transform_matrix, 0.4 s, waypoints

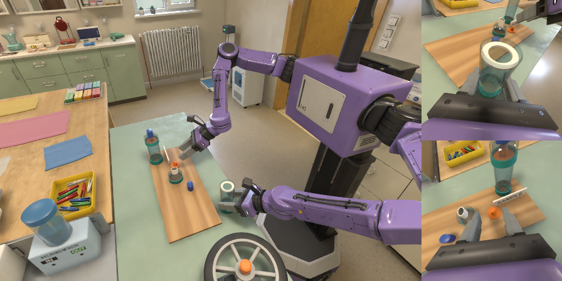R 611 -156 80, 76 -16 -63, -21 -98 0, 48. L 521 102 41, 57 -67 -48, -76 -65 0, 51. Base. Camera 707 544 658, -24 -76 -60, -94 33 -4
right matrix: 0.621 -0.209 0.755 0.611 -0.131 -0.978 -0.163 -0.156 0.773 0.002 -0.635 0.080; gripper: 0.048
left matrix: 0.312 -0.761 0.569 0.521 -0.370 -0.649 -0.665 0.102 0.875 -0.003 -0.484 0.041; gripper: 0.051
base: 0.000 0.000 0.000

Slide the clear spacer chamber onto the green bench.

right matrix: 0.610 -0.243 0.754 0.614 -0.151 -0.970 -0.191 -0.156 0.778 0.002 -0.628 0.069
left matrix: 0.313 -0.761 0.568 0.520 -0.372 -0.649 -0.664 0.102 0.874 -0.004 -0.486 0.039; gripper: 0.042
